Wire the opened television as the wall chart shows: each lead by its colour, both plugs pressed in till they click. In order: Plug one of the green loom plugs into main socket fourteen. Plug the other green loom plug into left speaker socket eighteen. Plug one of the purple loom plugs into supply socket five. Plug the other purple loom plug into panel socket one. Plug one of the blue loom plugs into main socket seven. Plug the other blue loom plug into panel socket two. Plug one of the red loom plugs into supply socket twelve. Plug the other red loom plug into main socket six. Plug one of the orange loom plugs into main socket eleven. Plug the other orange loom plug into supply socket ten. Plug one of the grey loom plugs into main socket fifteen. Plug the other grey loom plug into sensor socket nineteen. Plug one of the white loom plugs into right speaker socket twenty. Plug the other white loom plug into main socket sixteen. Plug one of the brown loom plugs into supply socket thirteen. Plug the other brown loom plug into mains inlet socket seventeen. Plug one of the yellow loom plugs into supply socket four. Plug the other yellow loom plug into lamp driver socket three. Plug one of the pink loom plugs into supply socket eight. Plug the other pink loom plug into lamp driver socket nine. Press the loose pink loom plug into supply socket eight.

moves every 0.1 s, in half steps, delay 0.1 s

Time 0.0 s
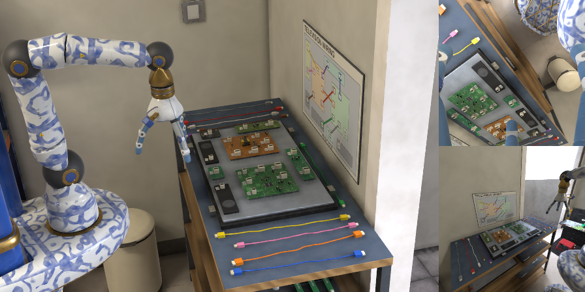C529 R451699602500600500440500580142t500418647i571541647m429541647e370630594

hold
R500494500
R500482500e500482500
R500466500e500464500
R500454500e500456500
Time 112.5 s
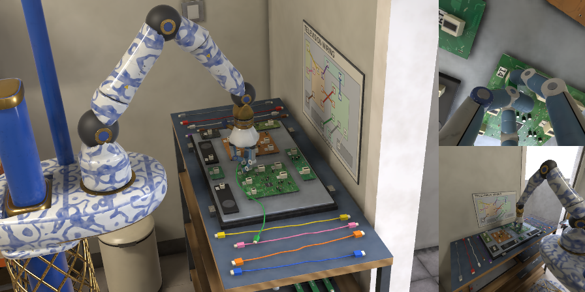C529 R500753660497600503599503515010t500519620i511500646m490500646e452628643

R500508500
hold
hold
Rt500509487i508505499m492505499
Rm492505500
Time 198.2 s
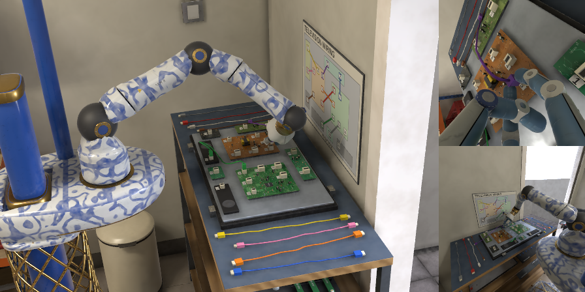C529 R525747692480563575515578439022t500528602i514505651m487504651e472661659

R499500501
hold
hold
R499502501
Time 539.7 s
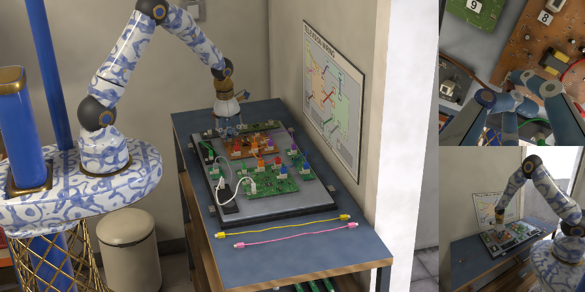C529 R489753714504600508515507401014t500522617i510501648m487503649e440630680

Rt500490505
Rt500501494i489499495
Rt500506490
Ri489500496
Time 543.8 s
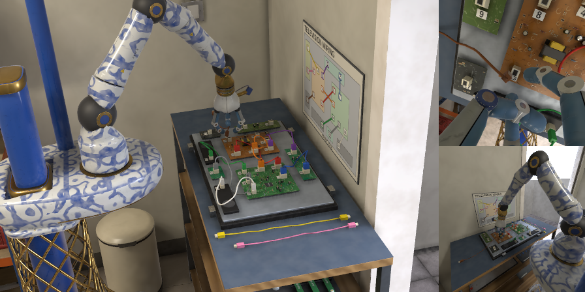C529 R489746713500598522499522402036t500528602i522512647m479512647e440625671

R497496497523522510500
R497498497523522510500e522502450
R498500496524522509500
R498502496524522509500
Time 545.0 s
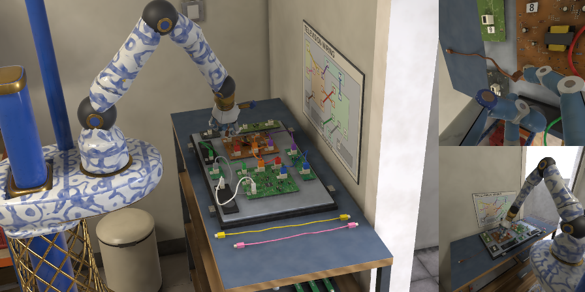C529 R488745713501584555462551423036t500528602i522512647m479512647e449627650

R500510506
R499514510
R499518513501500499500
R502516510
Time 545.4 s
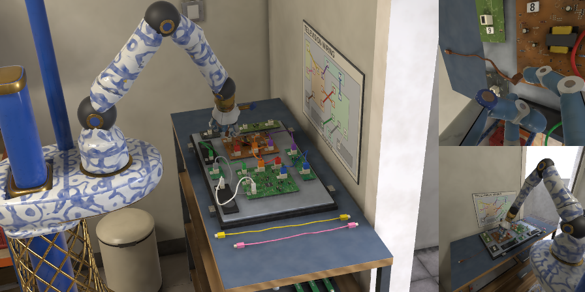C529 R488747714500584555462551423036t500528602i522512647m479512647e451628650

R500512506
hold
hold
R500500500
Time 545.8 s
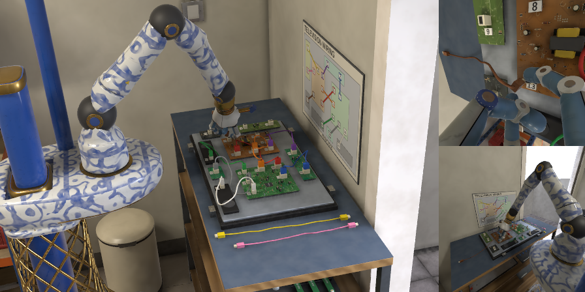C529 R488750716501583555462552423036t500528602i522512647m479512647e453630650

hold
Ri492495500m509495500
Ri492495501m508495501
Ri491495501m508495501
Ri490494499m511494498
Ri490494497
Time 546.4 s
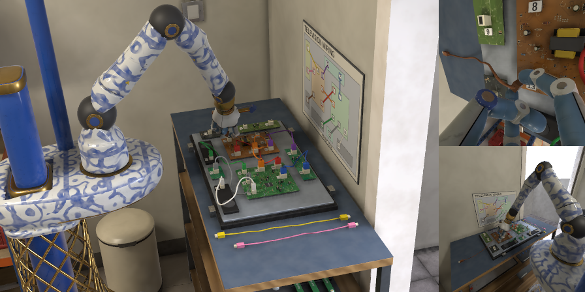C529 R488750716501583555462552423025t500528602i515508648m486508648e453630650

Ri489494496m510494496
Ri486495494m513494495
Ri487497495m513496495
hold
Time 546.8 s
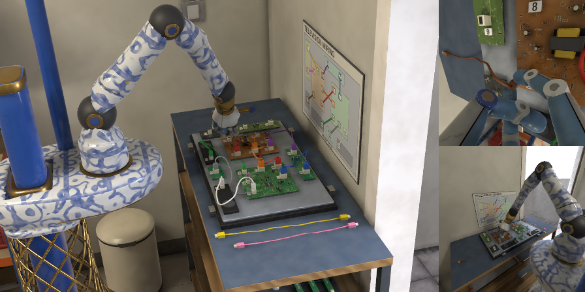C529 R488750716501583555462552423019t500528602i512503648m488503648e453630650

hold
R500494500t500500499m513499495
R500488500
R500484500501494499500
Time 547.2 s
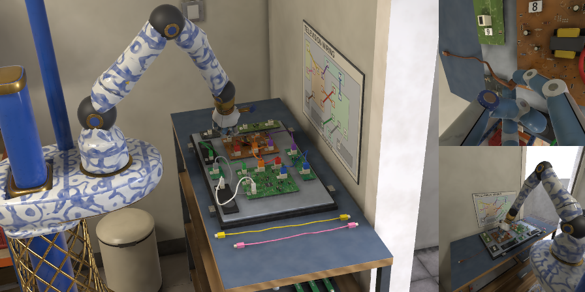C529 R488749716501583555462552423019t500528602i512503648m489502648e453630650

R501480499501486496500
R503482494500480492500
R500486494498476490500
R501490496500478492500
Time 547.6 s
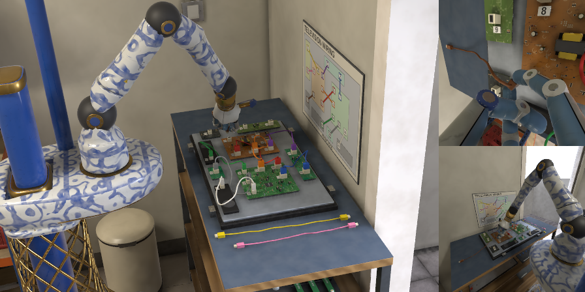C529 R488745715499583555474553419019t500528601i512503648m489503648e450628651

R501492499501486496500
R501496499500494497500
hold
hold
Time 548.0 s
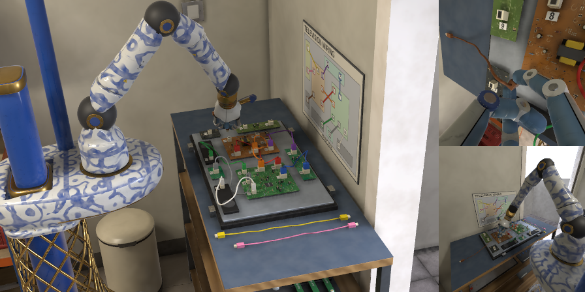C529 R488744715497583555483554417019t500528601i512503648m489503648e450628650

R497498497500496500500
R491498495500488497500
R485496489500480492500
R481494485500474489500
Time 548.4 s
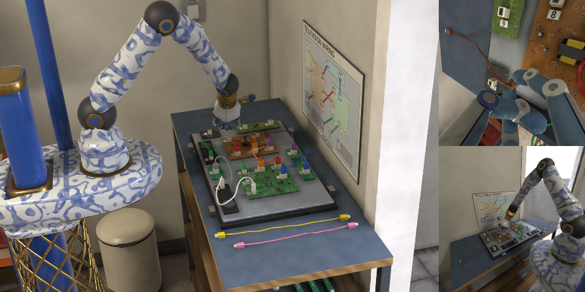C529 R487744715495583555487554417019t500528601i512503648m489503648e450627650

R478492485498470490500
R477494487498470490500
R484496491500478492500
R491496492500486494500
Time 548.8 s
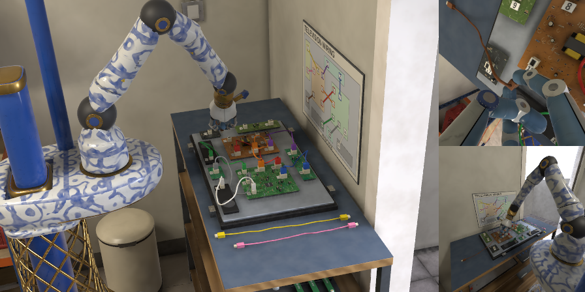C529 R482742711491585553512553416019t500528602i512503648m489503648e447625648

R496498496
R497500500
hold
hold
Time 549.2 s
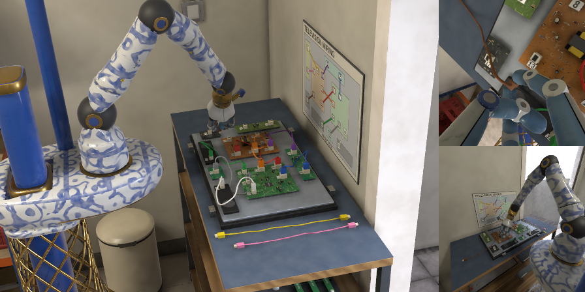C529 R481742710490585552517553417019t500528601i512503648m489503648e447625648

R509502502
R517504505500498500500
R530508509501496499500
R539512511501496499500
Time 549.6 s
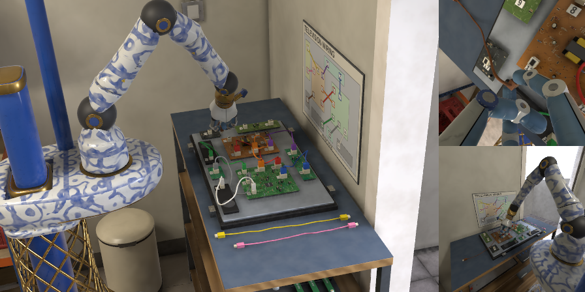C529 R484743711489585552518553417019t500528601i512503648m489503648e448626648

R533514508500496497500
R520516508
R507512504
R499508501500500500500
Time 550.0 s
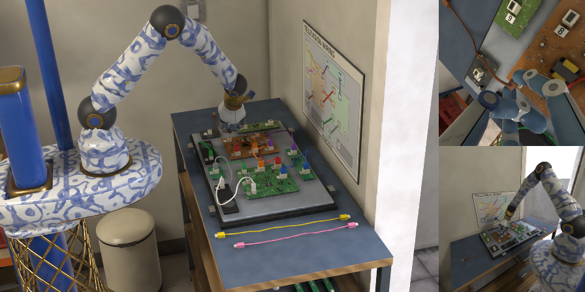C529 R490746713489585552520553418019t500528601i512503648m489503648e454631650

R497504500
hold
hold
R497504497
R496506499
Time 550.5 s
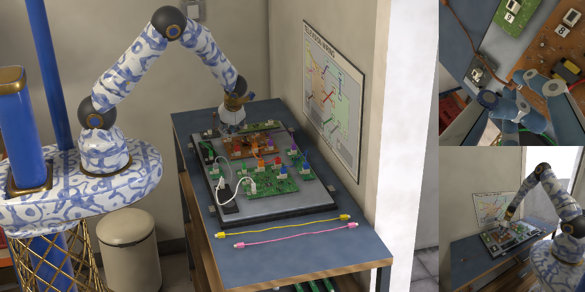C529 R490747713489585552520553418019t500528601i512503648m489503648e454631650

R496506499
R496506499
R497506500
R497506500
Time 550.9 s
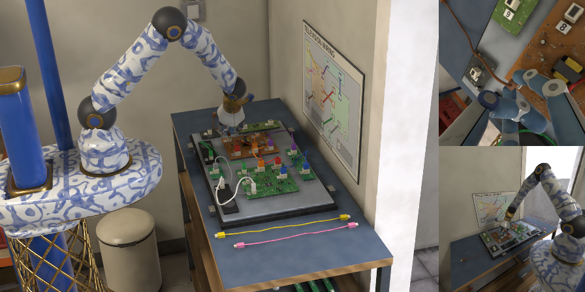C529 R489748713489585552520553418019t500528602i512503648m489503648e455632650

R497506500
R499506501
R499506501
R500508500
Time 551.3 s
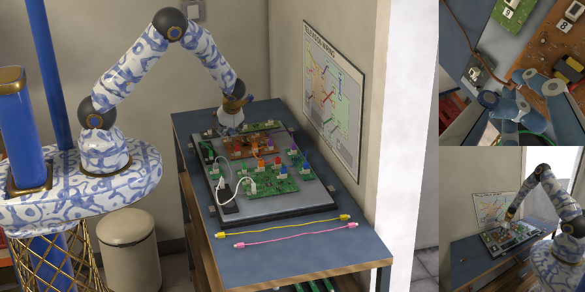C529 R489749713489585552520553418018t500528601i512501648m489501648e455632650

hold
hold
hold
R497504503494500500500
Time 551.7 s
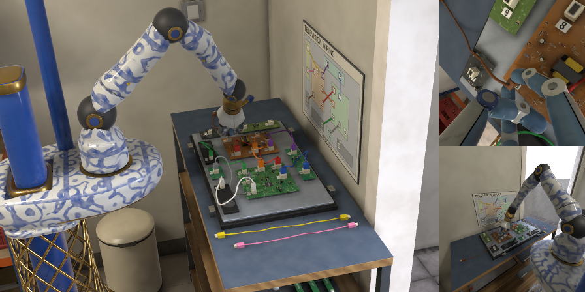C529 R489750713489585552520553418018t500528601i512501648m490501647e456633650

R497502503490500499500
R499502504483500498500
R500502506476500497500
R500504506473500497500
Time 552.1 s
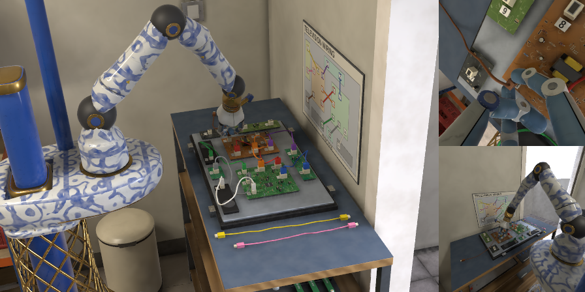C529 R489750713490588546521547414018t500528601i512500648m490501647e453631655

R500504506470500497500
R502504504469502496500
R500504506469502496500
R502506504469500496500
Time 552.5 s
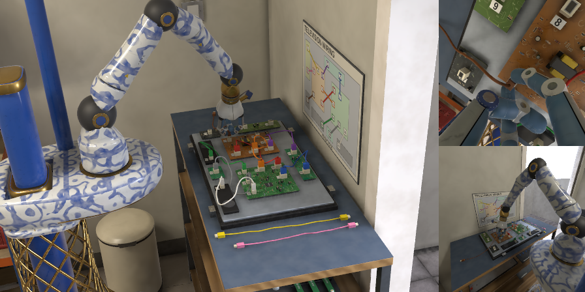C529 R489750714492596527521528406018t500528601i512500647m490500647e447629668

R500506503471500496500
R499504504474500495500
R499502504474500495500
R500504503481500497500
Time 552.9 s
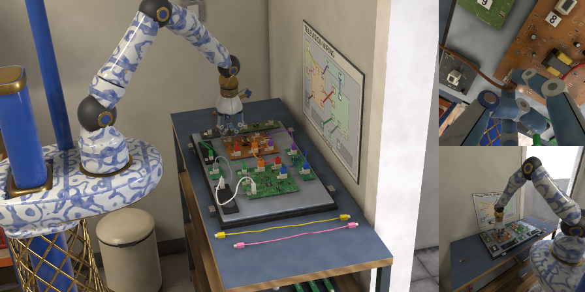C529 R489750714495600507522508403018t500528602i512501648m490501648e443631679

R500504503489500498500
R501502499497500500500
R500502497504500501500
hold
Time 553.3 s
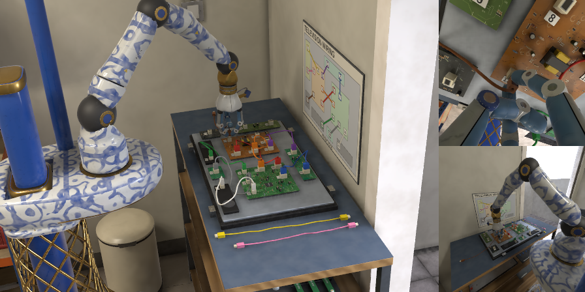C529 R489751714496600499522499402017t500528601i511502648m490501648e441632684

hold
hold
hold
hold
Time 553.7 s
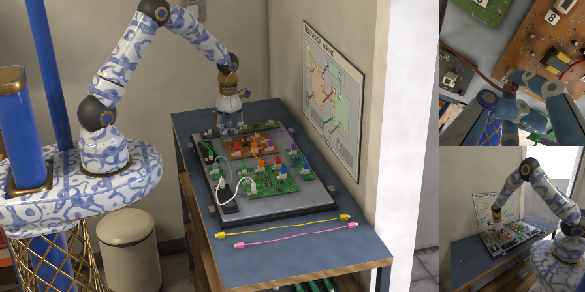C529 R489751714496600500522501402016t500528601i510502647m491502647e441632683

hold
hold
hold
hold
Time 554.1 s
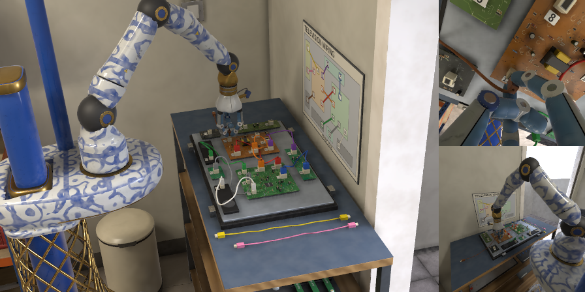C529 R489751714496600500522501402015t500528601i509502647m492502647e441632683

hold
hold
Rt500493516
Rt500489521
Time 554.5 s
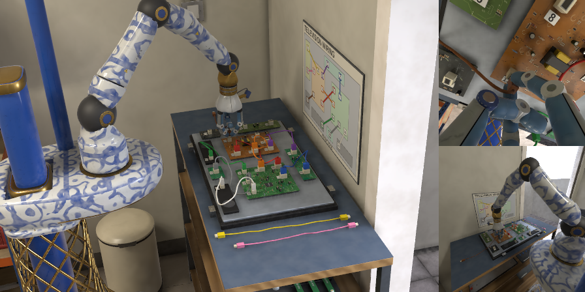C529 R489751714496600500522501402014t500528602i509502647m492502647e441632683

Rt500489520
R500500500
Rt500498502
hold
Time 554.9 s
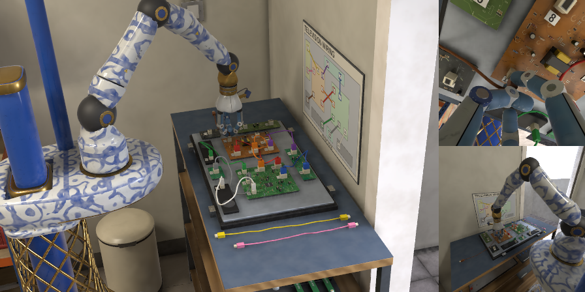C529 R489751714496600500522501402008t500518622i509501647m492501647e441632683

Rm510501496
hold
hold
R500502500501502499500
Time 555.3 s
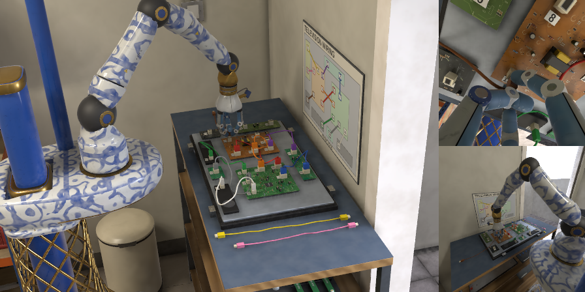C529 R489751714496600500522501402010t500518621i511501647m490501647e441632683

R499504499501502493500
R496504499501504490500
R496506499502506491500
R499510499501508493500
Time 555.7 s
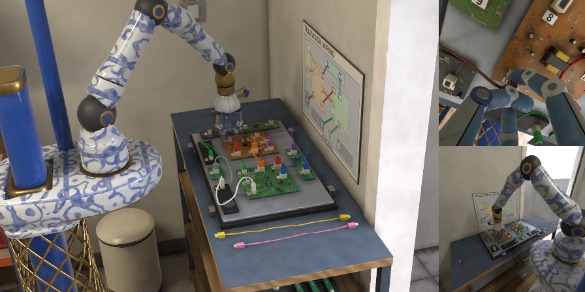C529 R488751714501600502519501402011t500518621i512501648m489501648e439631683

R499510499500506494500
R499510499
R499512499500494497500
R499512499500488497500
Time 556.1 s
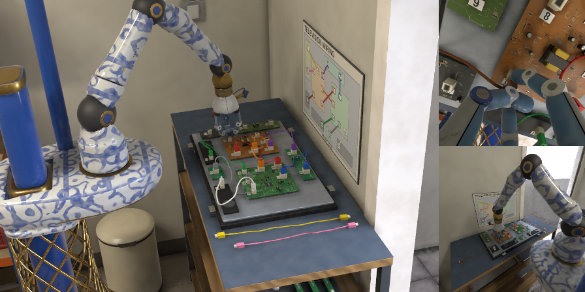C529 R488752714504600502517501401011t500518621i512501648m489501648e438630683

R500512500499490499500
R500514500499496501500
R501514501499506507500
R503516500498512511500
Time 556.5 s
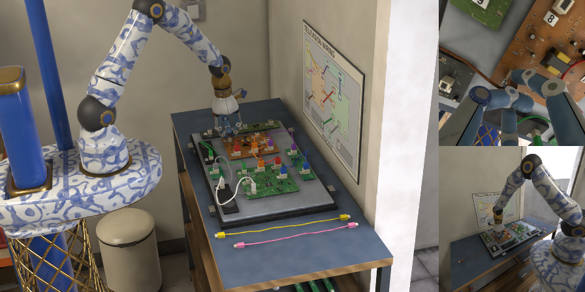C529 R488752714505600502521501402011t500518621i512501648m489501647e438630683

R503512500
R500512500
R499514499501494496500
R497514500502490491500
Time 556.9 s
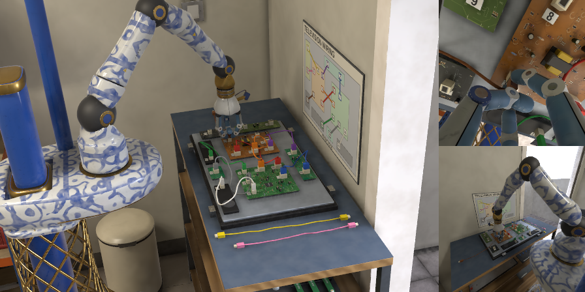C529 R489753714502600502519501402011t500518621i512501647m489501647e440632684

R497514500501496496500
R500514500499502504500
hold
hold
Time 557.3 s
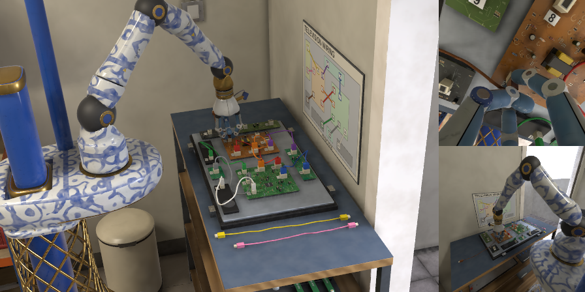C529 R489754714503600502520502402012t500519620i512501647m489501647e440631684

R500510500t500499500
R500508500
R500506500
hold
R500508500
Rt500499502
Rt500507489i506504500m494504500
Rt500510486i508505499m492505499
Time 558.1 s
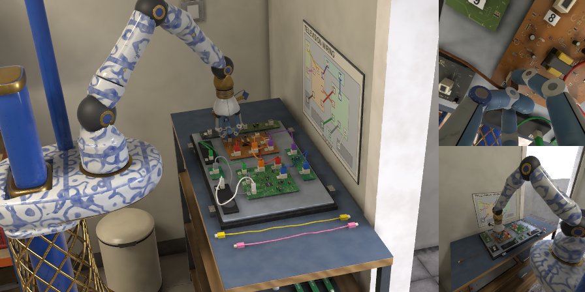C529 R489753714502600502520502402012t500519620i512501648m489501648e440631684

Rt500509486
Rt500504491i508505499m492505499
Ri507506500m493506500
Ri503506501m496506501
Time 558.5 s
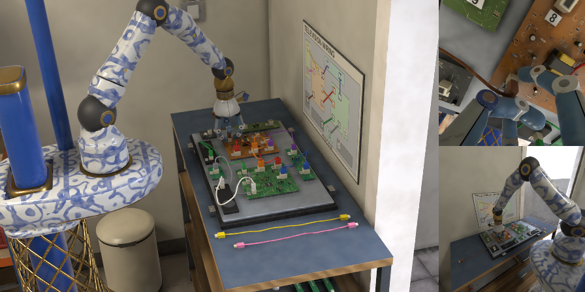C529 R489754714502600502520501402030t500528604i520507646m481506646e440632684

Ri501504501
Ri499502500m500503500
Rm501501500
Ri499501500
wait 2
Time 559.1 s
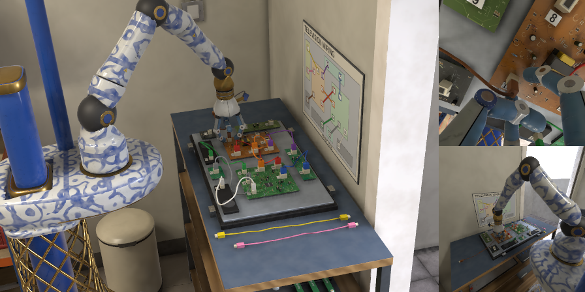C529 R489754714502600502520501402036t500528603i522512647m478512647e440632684

R500494494
R501486487
R503472479
R505458474500496500500
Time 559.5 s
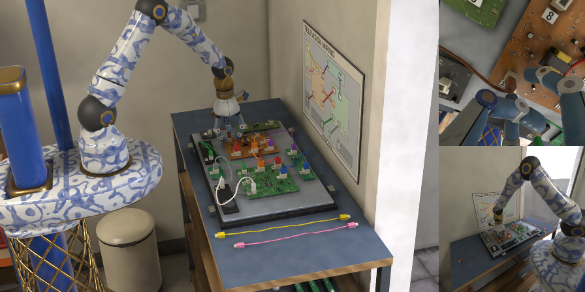C529 R489753713502600502520501402036t500528603i521512647m479512647e439631683

R503446481503484500500
R500442494506468500500
R496448516511450500500
R494456533515436498500
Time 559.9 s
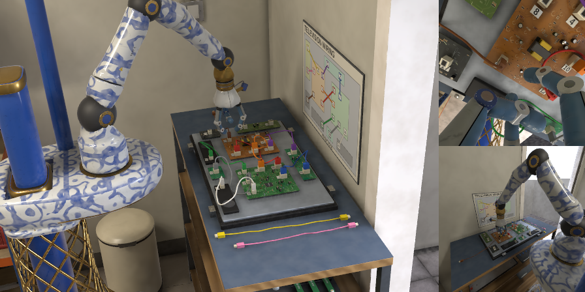C529 R489740710503600506537505407036t500528603i521512647m479512647e435623674

R492468544515428495500
R490482553518424492500
R488492557519422491500
R490498558519424488500
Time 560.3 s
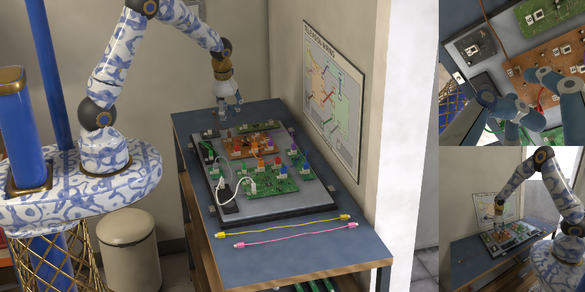C529 R487735719501598518576511436036t500528603i521513647m479512647e436622669

R488504560521424484500
R488508560522426482500e537516480
R488508560522426479500e540520480
R489508563522426476500e540524483
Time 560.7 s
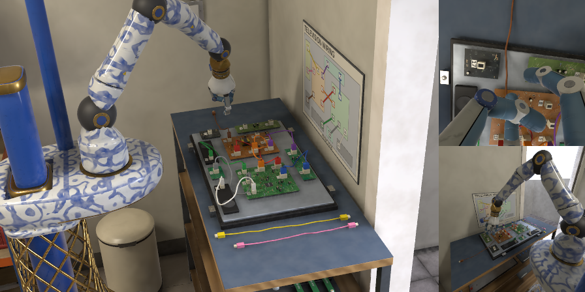C529 R484735734498594533600503497035t500528603i521513647m479512647e444626665

R489508563521428474500
R487508561523430472500
R487508561524432468500
R488508560525434466500
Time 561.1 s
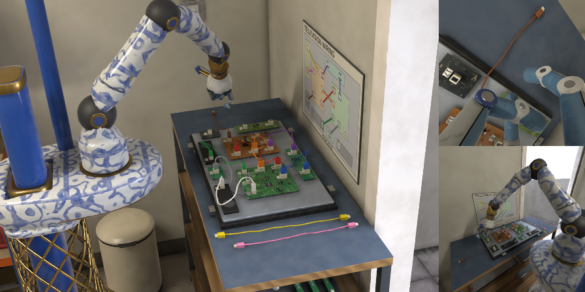C529 R482736747496589545588483544036t500528603i521513647m479512647e451630664

R488508560524434465500
R488512560524438462500
R487520561522442464500
R487528559520450467500
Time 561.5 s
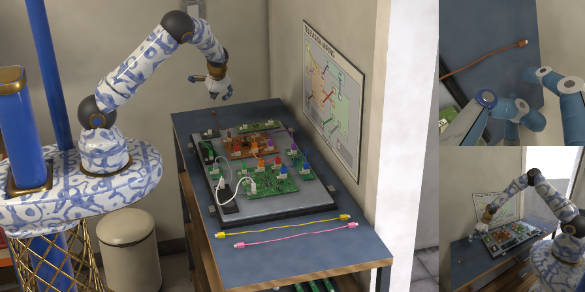C529 R478738763493581559543449575035t500528603i521513647m479512647e462642663

R488540557518458468500
R488548554517464472500
R489550550513472477500
R491546543509478481500
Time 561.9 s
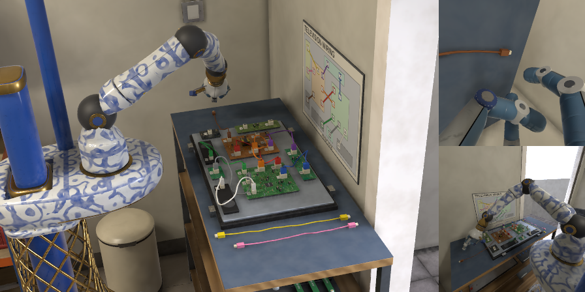C529 R476745774492575566509435575036t500528603i521513647m479512647e468653666

R491534530507484487500
R495520517505492491500
R497510506
R499504501501500499500
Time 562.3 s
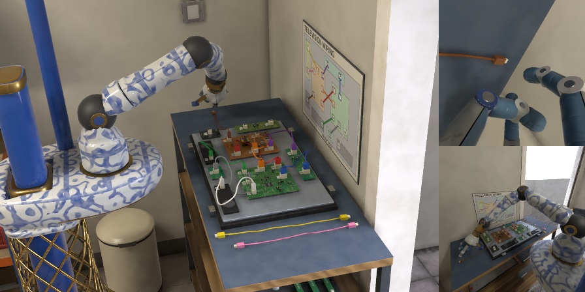C529 R475752781491572569492431572036t500528603i521513647m479512647e470661671

hold
hold
R500508500
R501520501
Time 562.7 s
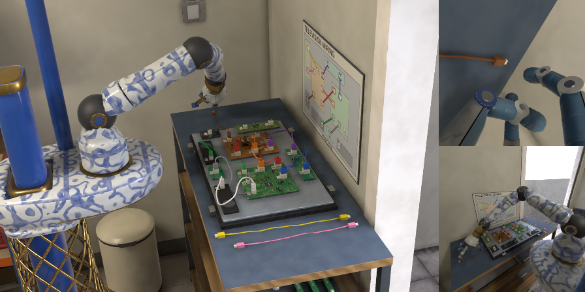C529 R475753781491572569492430571036t500528603i521513647m479512647e470661671

R500534503497500500500
R500542503
R500540503497500500500
R501530501
